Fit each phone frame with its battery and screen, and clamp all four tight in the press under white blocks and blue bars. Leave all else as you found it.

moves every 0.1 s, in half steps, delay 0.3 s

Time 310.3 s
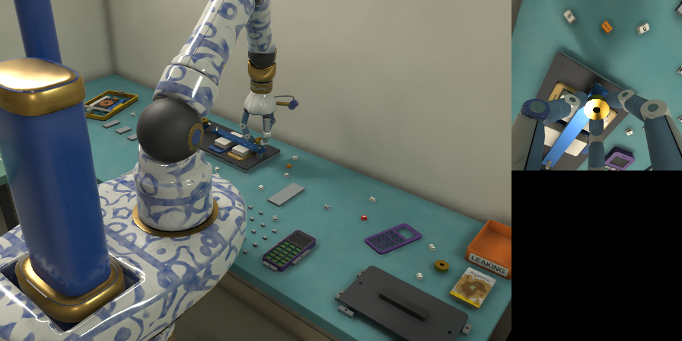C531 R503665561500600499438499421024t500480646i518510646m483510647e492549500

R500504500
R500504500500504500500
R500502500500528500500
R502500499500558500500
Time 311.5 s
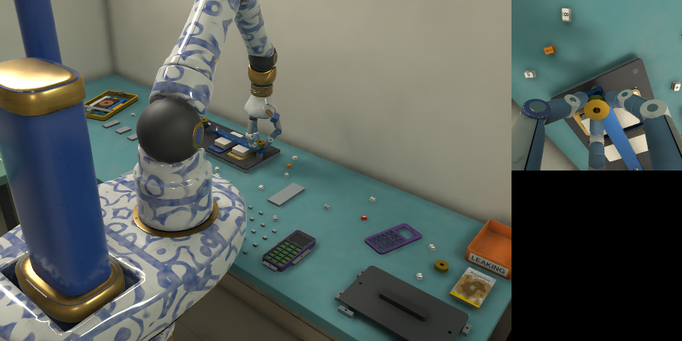C531 R503667561499600500402499521024t500480646i518510646m483510646e484550504

R501500497500616500500
R499500498499616498500
R499500498499616498500e460514513
R499500498500616500500
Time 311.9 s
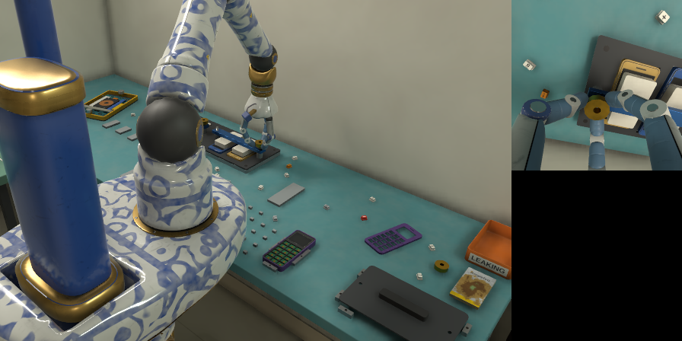C531 R503667561499600500452500588024t500480646i518510646m483510646e476551506

R499500498500616500500i489494495m511491495
R499502498500616500500
R499500498500616500500e464518513
R499500498500616500500
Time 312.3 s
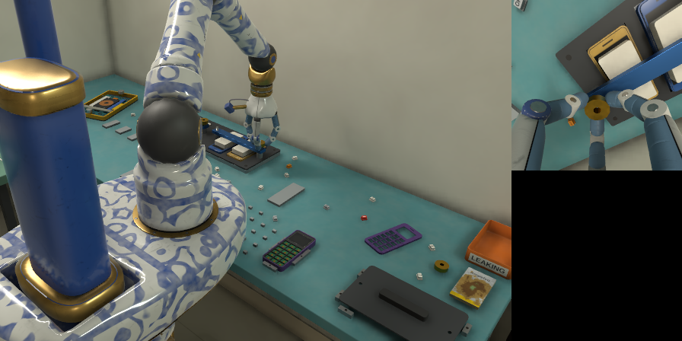C531 R503667561500600500534500594024t500481646i518510647m483511646e468553508

R499502498500616500500
R501502497500616500500
R501500497498616501500
R499502498498616501500e467526509
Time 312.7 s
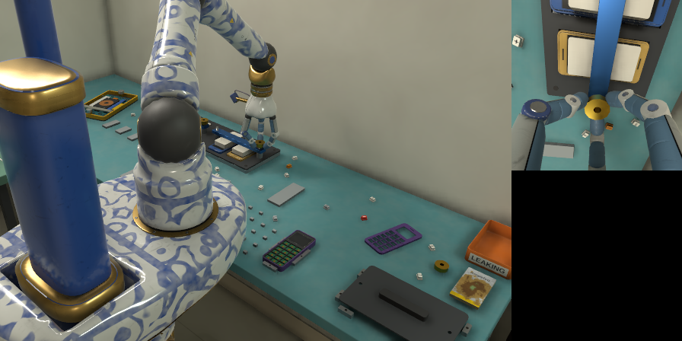C531 R503667561500600500593500536024t500481646i518510647m483510647e461556511

R499502498499616498500i488495494m509491494
R499500498499616498500
R501502497500616500500
R501502497500614500500
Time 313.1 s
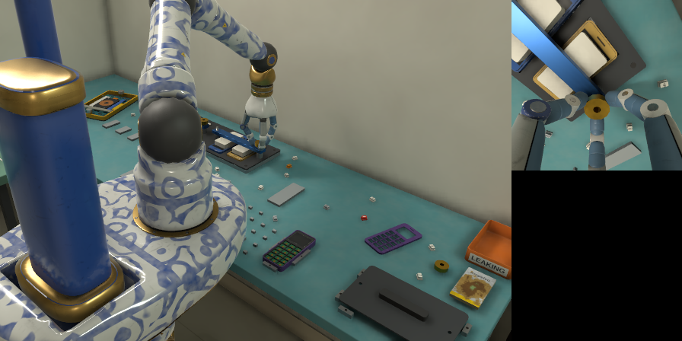C531 R503667561500600500583500444024t500480646i518509647m484510647e454562513

R499500498497596499500e478524506
R499500498498574501500i489496496m510493495
R501500497500542500500
R501500497500516500500
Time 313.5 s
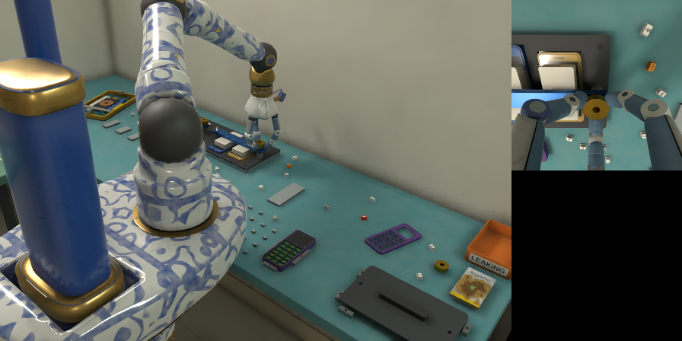C531 R503667561500600500526500403024t500479647i518509646m483509646e450565514

hold
hold
R499498498499502498500t500507497i492496497m508495497
R499496498499500498500t500502499i497499499m503498499
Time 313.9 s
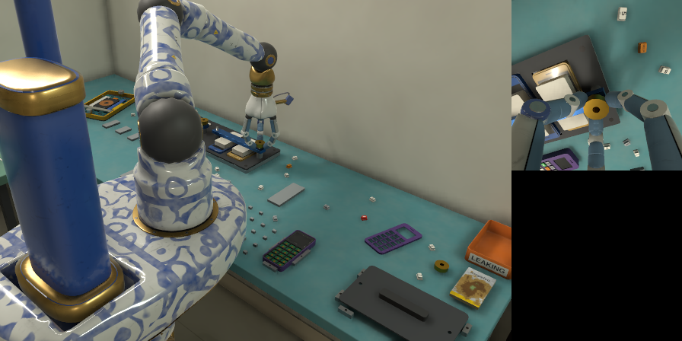C531 R503667561499600500499500400024t500479647i517510646m483509646e448567514

R501496497500472500500t500499500i501500500m499500500
R501496497500436500500t500499500i501501500m499500500e510488497
R499498498500406500500t500499500i501501500m499501500
R499500498498388501500t500498500i502501500m499502500
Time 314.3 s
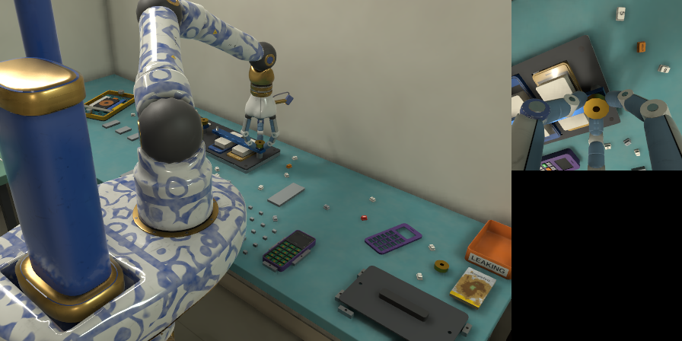C531 R503667561500600500505500400026t500478647i518510647m482509647e448567514

R500498500501384502500t500497499i504502499m497502499
R501498502501382502500e523478493
R500498500500382500500t500499500i502501500m498501500
R500500500500382500500m498502500
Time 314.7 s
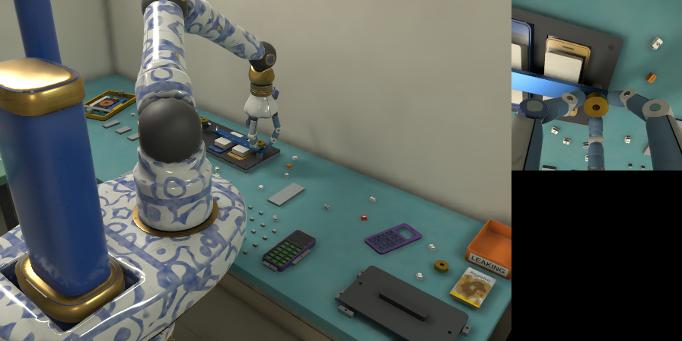C531 R503667561500600500573500431032t500475647i521512647m480510647e453562513

R502500499501380502500
R502500499501380502500e530482492
R500498500500382500500
R498498501500382500500
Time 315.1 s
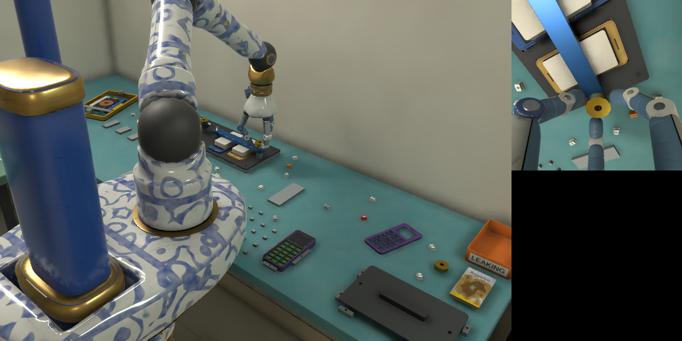C531 R503667561500600500599500512036t500474647i523513647m478512646e459558511

R501500502500382500500
R503500501500380500500
R500498500500382500500
R500498500501380502500e532488489
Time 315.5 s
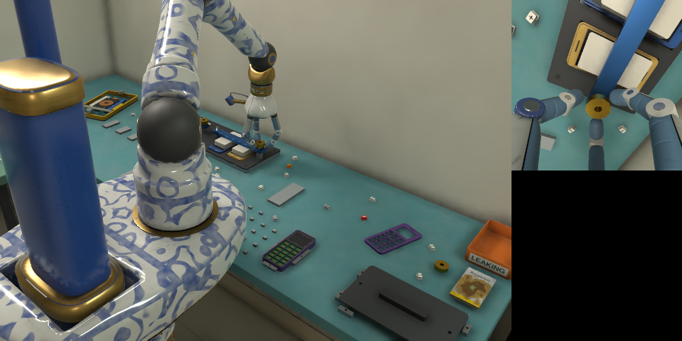C531 R503667561500600500555500584036t500474647i523513647m477513646e465554509

R500500500501382502500
R500500500500382500500
R502498499500382500500
R500498500500382500500
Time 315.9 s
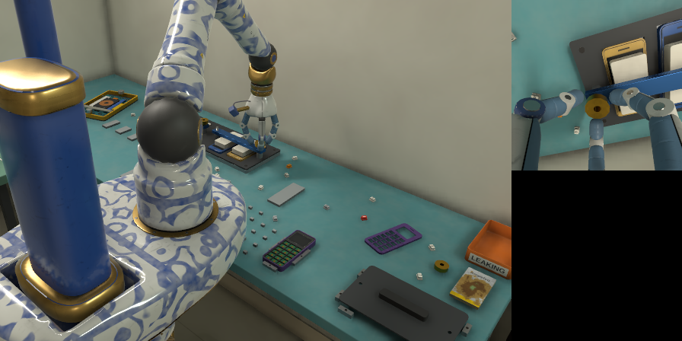C531 R503667561499600500481500598036t500474647i523513647m477513646e471552508

R500500500500382500500
R500500500500380500500e531498492
R500500500500382500500
R500500500500382500500t500503500i498499500m502499500
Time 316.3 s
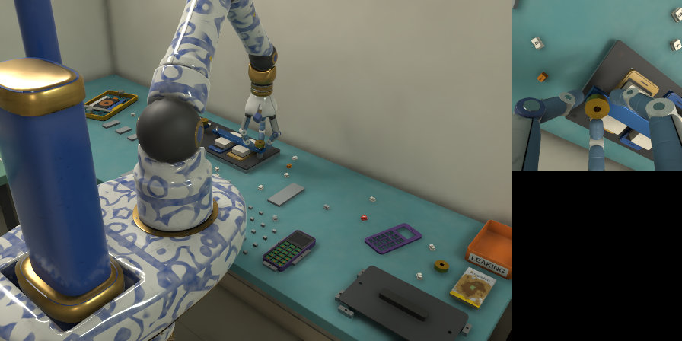C531 R503667561500600500413500549036t500474647i523513647m477513646e479550505

R500500500500382500500t500505500i496498500m504498500
R500500500500386500500t500505500i496498500
R500500500500402500500t500505500i496498500m504498500
R502498499501428502500t500501500i496498500m504498500
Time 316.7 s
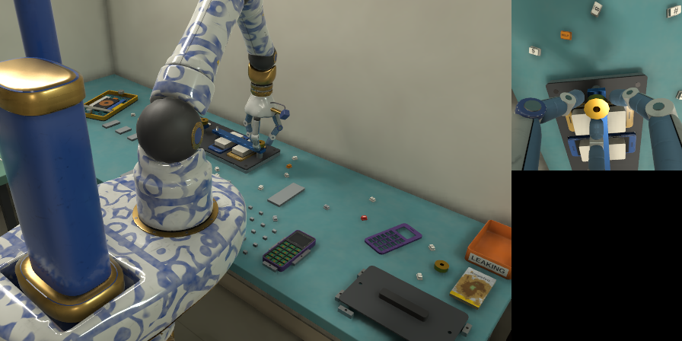C531 R503667561500600499406500465034t500476647i522512647m478512646e486550503

R499500498501486502500t500504498i496498498m504498498e501498497
R499500498500544500500t500511495i487492493m513493493
R500500500500586500500t500518491i481488488m521489488
R500498500500608500500t500518491i480489488m521489488
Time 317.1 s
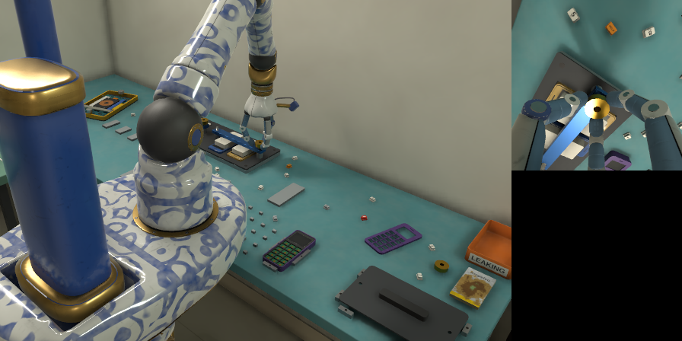C531 R503667561499600499444499417027t500479647i518511647m480511647e493550501

R499498498500618500500t500519491i478488487m522487487
R499498498500618500500
R499498498500618500500e458500514
R499498498500618500500
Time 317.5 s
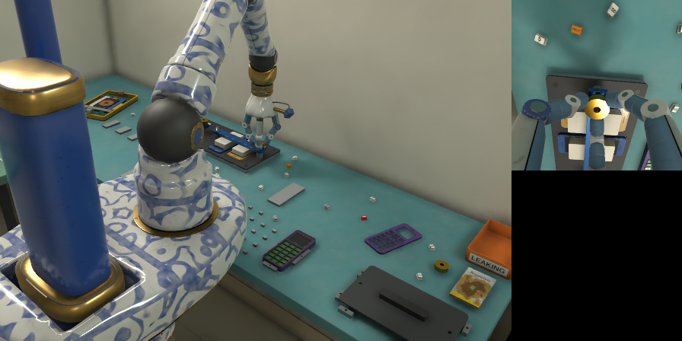C531 R503667561499600500402499478023t500481646i517510646m483510646e486550503

R500498500498618501500
R500498500498620501500
R500498500499620498500
R499498498499618498500
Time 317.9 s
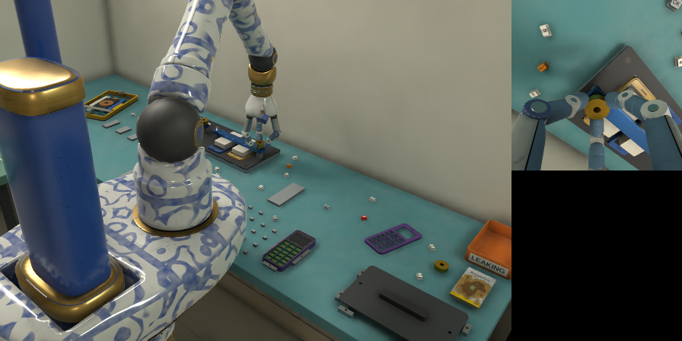C531 R503667561499600500420500561023t500481646i517510646m482510646e478550505

R500498500500618500500e459512511
R500498500500618500500
R500498500500618500500
R502498499500618500500
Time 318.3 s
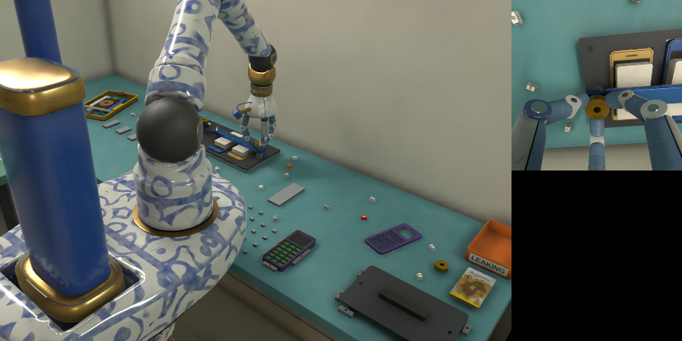C531 R503667561500600499496501600023t500481646i517510646m483510646e471552508

R501498497500618500500
R501498497499620498500e461518512
R501498497499620498500
R501500497499618498500i477487486m520486487
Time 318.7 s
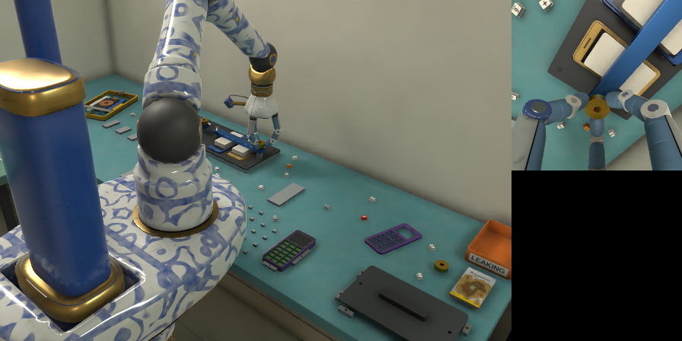C531 R503667561499600500573501568023t500481646i517510646m483510646e464555510

R501498497500618500500
R501498497500618500500e469524508
R501500497500618500500
R500498496497620499500
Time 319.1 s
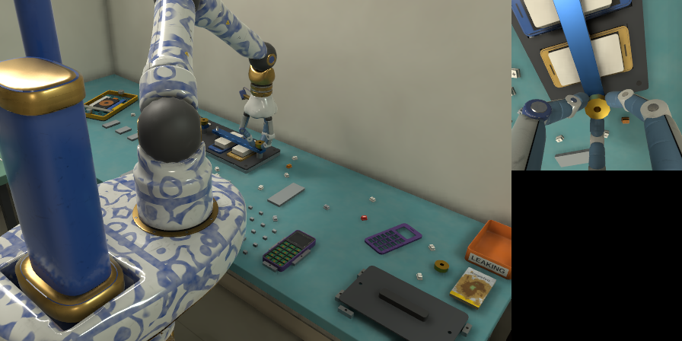C531 R503667561500600500599500487023t500481646i518510646m483510645e457559512

R500498496497618499500
R500500496499616498500
R500500496499600498500e478522506
R500498496500578500500
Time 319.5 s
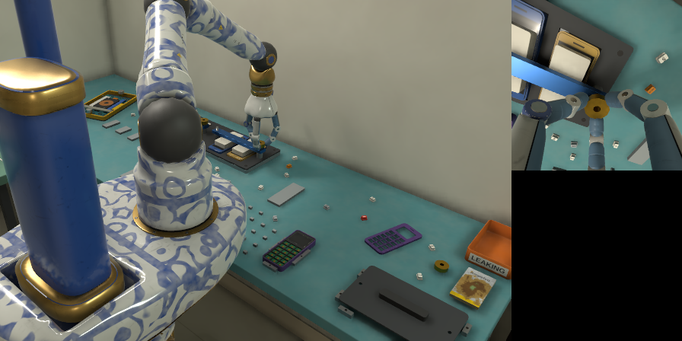C531 R503667561499600500554500416023t500481646i517509646m483510645e451564514

R500498496498544501500
hold
hold
hold
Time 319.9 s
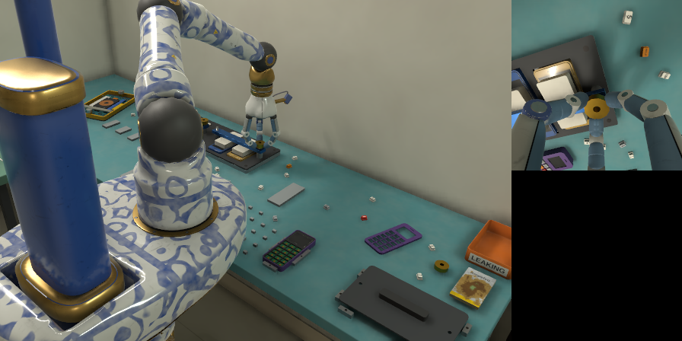C531 R503667561500600500502500400023t500481647i517509646m483509645e448567514

R500498496500502500500t500510495i488494494m511493494
Rt500501500i499500500m501500500
R501498497500472500500t500499500i501500500m499500500
R499500498498436501500t500499500i501501500m499501500e510492497
R499500498500406500500t500499499i502501499m499501499
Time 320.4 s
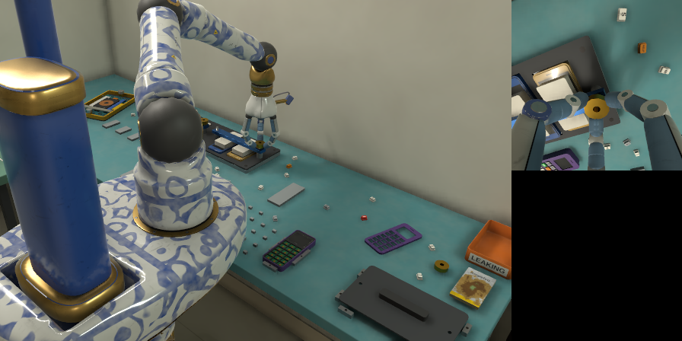C531 R503667561500600500498500400024t500480647i517509646m482509646e448568514

R499500498500388500500t500498500i502501500m498502500
R502498499500382500500t500497500i503501500m497502500e524478495
R500500500500380500500t500498500m499501500
R500500500501382502500
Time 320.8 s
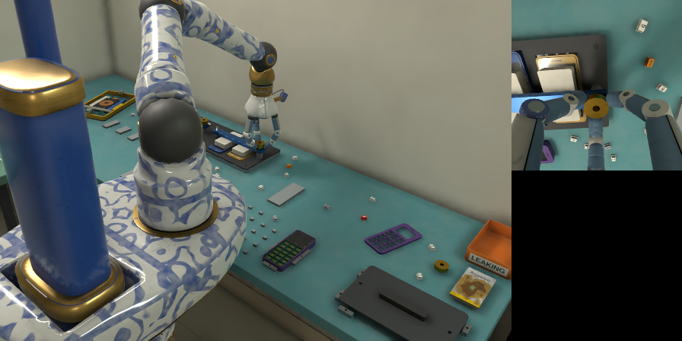C531 R503667561500600500547500411029t500477647i520511646m480510646e451564513

R500500500501380502500t500499499m500501500
R500498500500382500500t500499500i501501500m499501501e525480492
R500498500500380500500
R500500500500382500500
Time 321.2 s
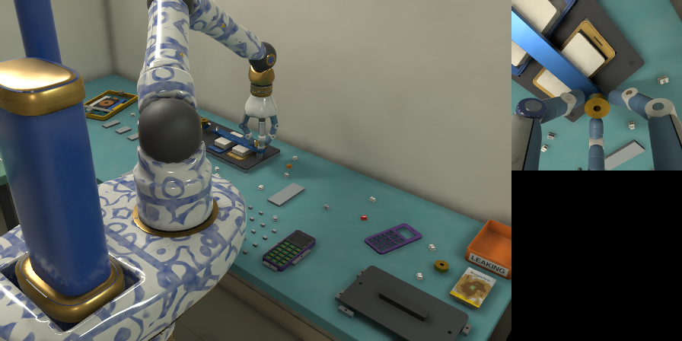C531 R503667561500600500595500469034t500475647i522512646m479512646e455560512

R500500500500382500500
R500498500500380500500e529484491
R500498500500382500500
R500500500498382501500
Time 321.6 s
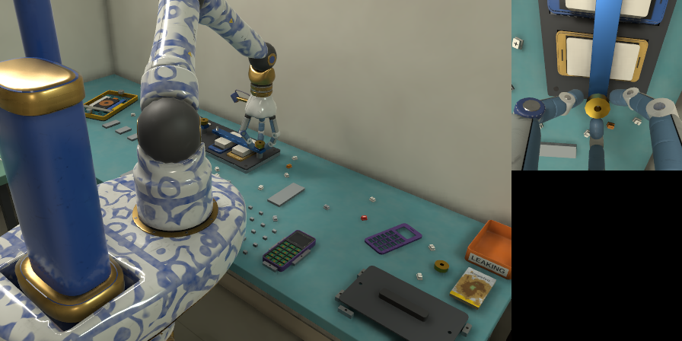C531 R503667561500600500579500561036t500474647i523513646m478513647e464555510

R500500500498380501500
R500498500501382502500e533490491
R500498500501384502500
R502500499500382500500
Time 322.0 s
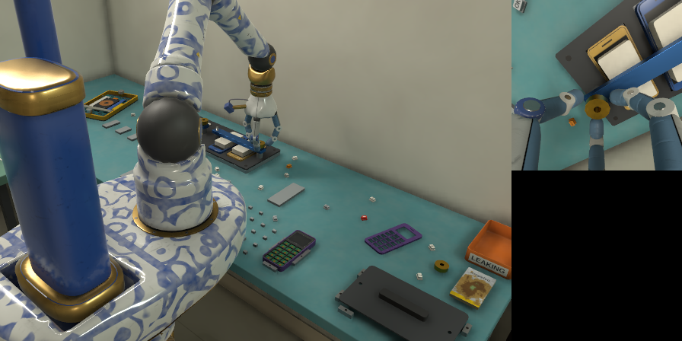C531 R503667561500600499503501600036t500474647i523513646m478513647e471552508

R502500499500380500500
R500500500500380500500
R500498500500382500500
R500498500500382500500e532498489
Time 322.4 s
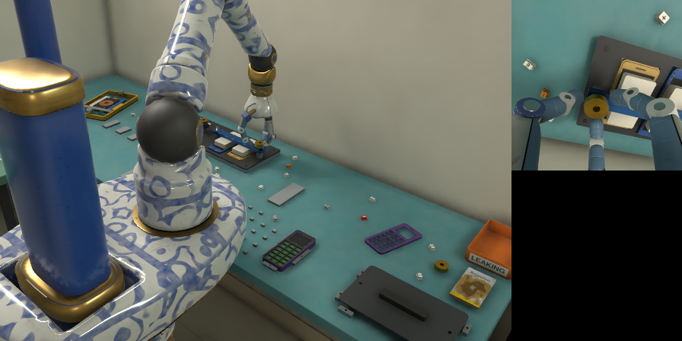C531 R503667561500600499426500567036t500474647i523513646m478513647e478550505

R500500500500384500500t500503500i498499500m503499500
R500500500500382500500t500506500i496498500m504498500
R500500500501386502500m504498500
R500500500501400502500t500506500i496498500m504497500
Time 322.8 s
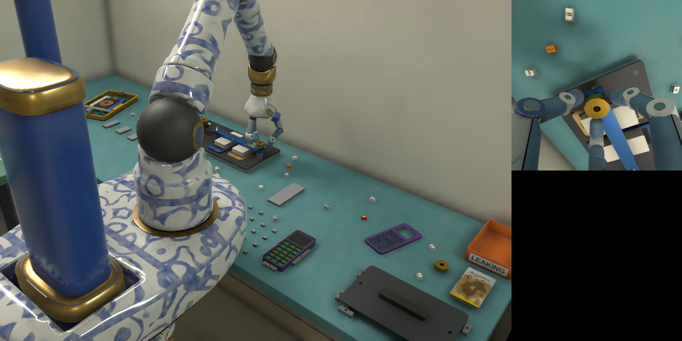C531 R503667561500600499400500497036t500474647i523513646m478513647e484550504

R500500500500428500500t500501500i496498500m505497500e517500494
R499500498500486500500t500502499i499499500m502499499
R499500498500544500500t500509496i491494495m512495494
R500500500500586500500t500517492i482489490m520490489
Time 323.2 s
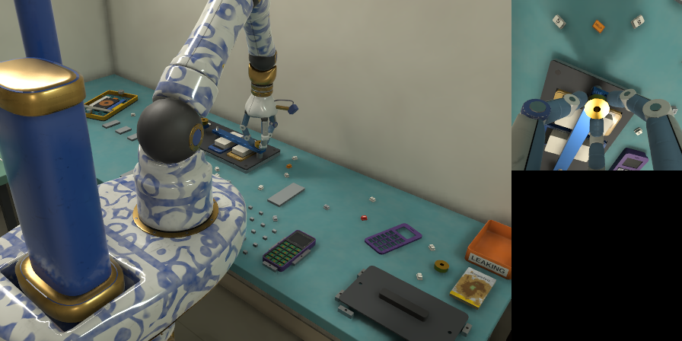C531 R503667561499600499434499425028t500479647i519511646m481511647e492550501

R500500500500608500500t500521489i477487486m524486485
R499498498500618500500m522485486e460498513
R499498498500618500500t500519490i477489486
R499498498500620500500
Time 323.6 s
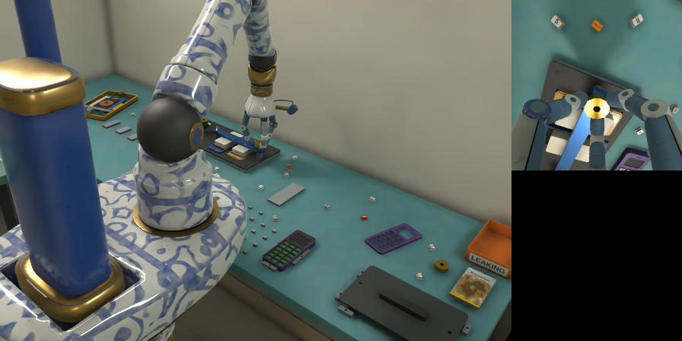C531 R503667561500600499420499439024t500480647i518509646m483511646e490550502

R499498498500618500500m521485486
R499498498498620501500
R499498498498620501500e460508513
R499498498500618500500
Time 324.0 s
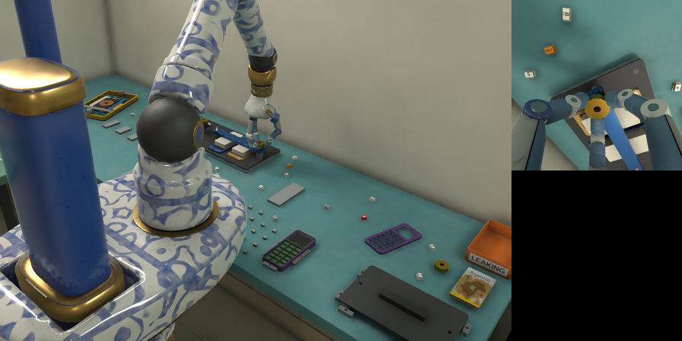C531 R503667561500600500405500532023t500481646i518509646m484511646e480550505

R499498498499618498500
R499498498500618500500
R499498498500618500500
R499498498500618500500i477489487m521484486e462516514
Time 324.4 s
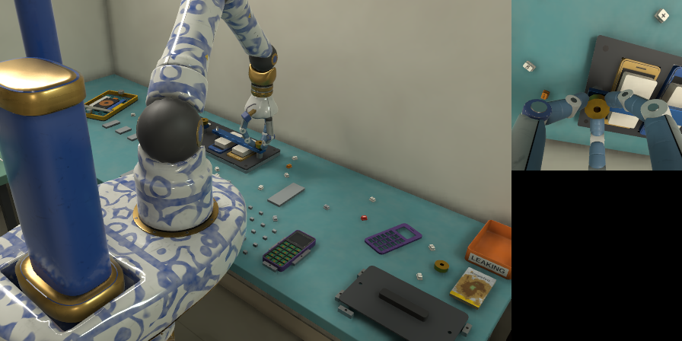C531 R503667561499600500454500589023t500481646i517509646m483510646e474551507

R500498500498618501500
R500498500500618500500
R499498498499618498500
R499498498499620498500
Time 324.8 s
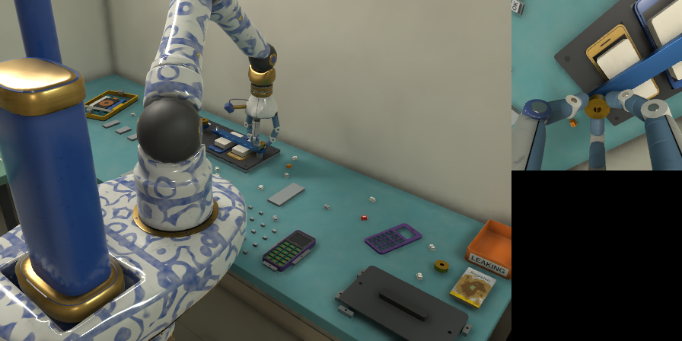C531 R503667561500600500538500592023t500481646i517510646m483510646e467554509

R501498497500620500500e467522509
R501498497500618500500
R501498497500618500500
R501500497499618498500
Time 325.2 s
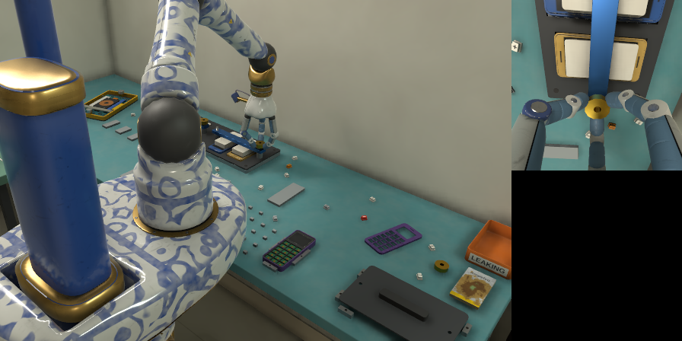C531 R503667561500600499595500530023t500481646i517510646m483510646e460557511

R501498497499620498500e469526508
R501498497499620498500
R501500497500616500500
R501498497500598500500
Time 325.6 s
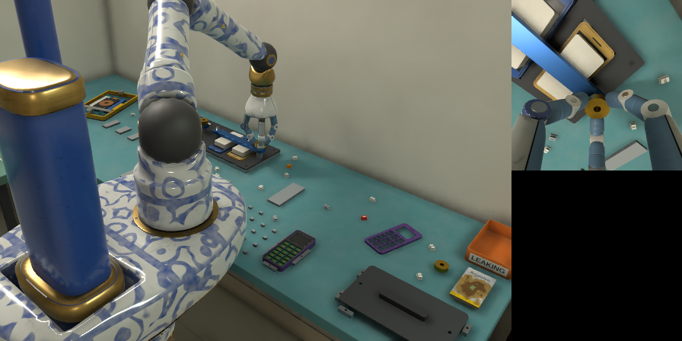C531 R503667561500600500578500438023t500481646i517510646m483510646e452564513

R501498497500576500500
R501498497500544500500
R500498496498516501500t500516492i480491489m518485488
Rt500518491i478490487m520484486
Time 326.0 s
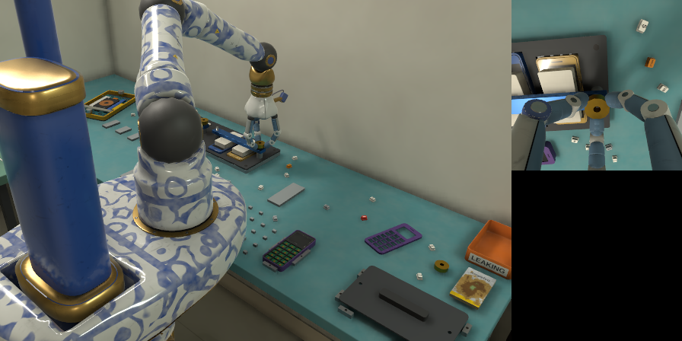C531 R503667561500600500519500402023t500481646i517510646m483510646e449567514

Rt500519491m521484486
R501498497500500500500t500515493i483492491m517488490
R501498497500502500500t500505498i494497497m506496497e494506501
R501498497499500498500t500499500i501500500m500501500e494506501
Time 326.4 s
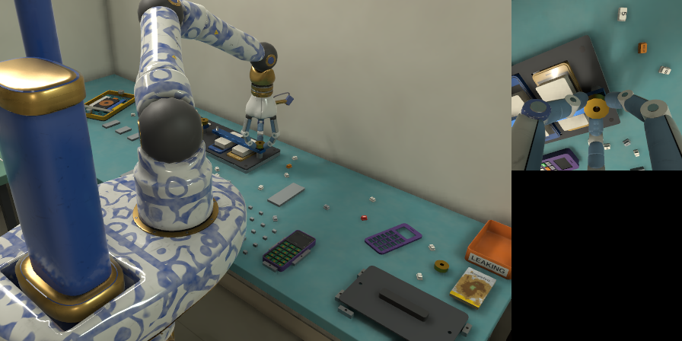C531 R503667561499600500499500400023t500480646i517510646m483509646e448568515

R500498500499472498500t500499500i501501500m499501500e502496499
R500500500500436500500t500499500i501501500m499501500
R502500499501408502500t500498500i502501500m499501500
R499500498501390502500t500497500i503501500m498502500e520480495
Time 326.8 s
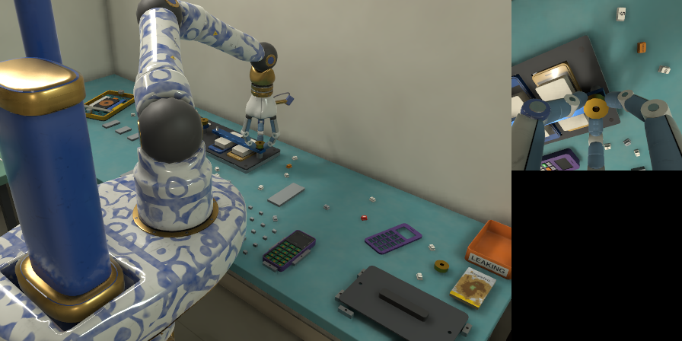C531 R503667561500600500498500400026t500479647i518510646m482509647e448568515

R499498498500382500500t500498499
R498498501500380500500m498501500
R500498500500382500500t500499500m498501500
R500500500501382502500i501501500e527478491
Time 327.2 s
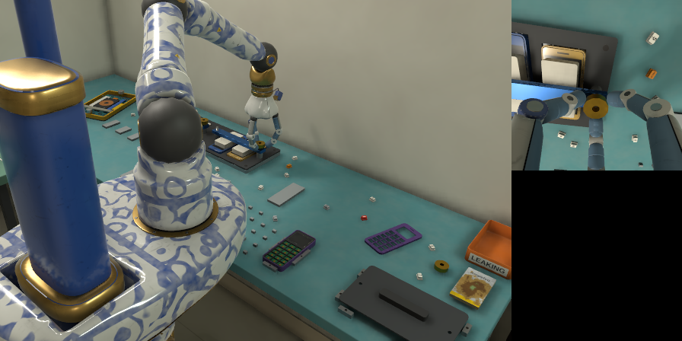C531 R503667561499600500556500417031t500476647i520511646m480511647e451565514

R500500500501380502500m499501500
R500500500500382500500
R500498500500380500500
R500498500500380500500e530482492
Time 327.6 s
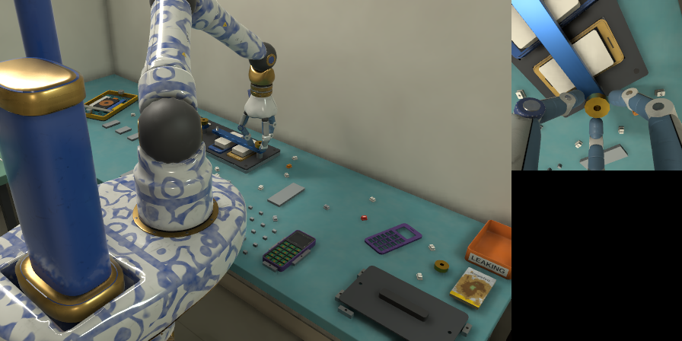C531 R503667561500600500600500500035t500474647i522512646m477512647e458559512

R502498499501382502500
R500500500501382502500
R500500500500382500500
R500500500500382500500e529490491
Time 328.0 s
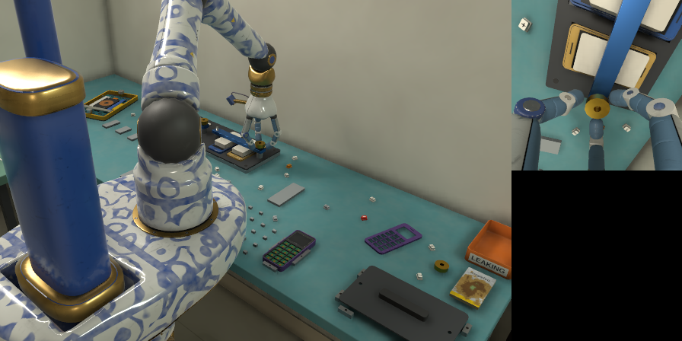C531 R503667561500600500571500570036t500474647i522513646m477513647e463555510

R500498500500382500500
R502498499500380500500
R500500500500382500500
R500500500500382500500
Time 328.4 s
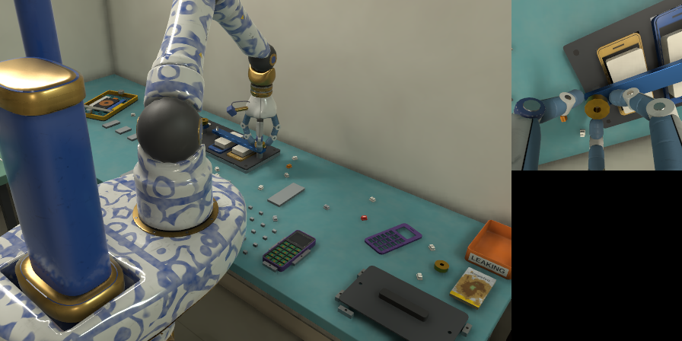C531 R503667561500600500493500600036t500474647i522513646m477513647e470552508

R500498500500382500500e533496491
R500498500500382500500
R500500500500382500500
R502500499500382500500t500503500i499499501m503499500
